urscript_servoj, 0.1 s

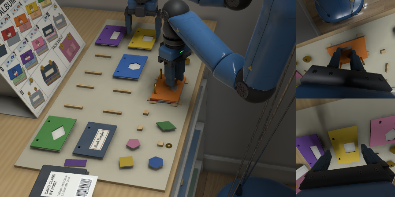R joints 8 20 82 0 -102 -100, 551 -283 50, 0 0 -100, -100 -3 0, 94. L joints -39 5 103 0 -108 11, 378 -21 53, 0 1 -100, 46 89 1, 32. Torso joints 730. Base. Camera 106 1167 918, 23 -76 -61, -96 -27 -2
servoj([0.1413, 0.3428, 1.4355, 0.0009, -1.7761, -1.7446]) # right
rq_move(0) # right
servoj([-0.6738, 0.0847, 1.7950, -0.0051, -1.8826, 0.1921]) # left
rq_move(168) # left
set_torso([0.730])
set_base([0.000, 0.000, 0.0000])

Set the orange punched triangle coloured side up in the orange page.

servoj([-0.6750, 0.0784, 1.7796, 0.0006, -1.8563, 0.1886]) # left
rq_move(178) # left
set_base([0.000, 0.000, 0.0002])
